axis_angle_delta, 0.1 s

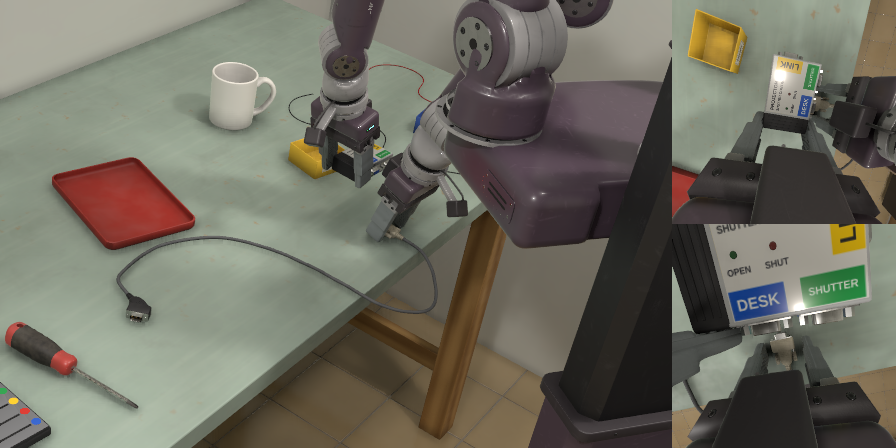R 334 150 17, 26 15 -96, 52 -85 1, 50. L 379 217 97, 14 -23 -96, -85 -53 0, 55. Camera -960 841 986, 75 -35 -56, -33 -93 15

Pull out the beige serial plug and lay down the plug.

right position: 0.0 0.0 0.0
left position: 0.0 0.0 0.1; rotation: -0.58 -0.74 -0.35 0.1; gripper: 4.5
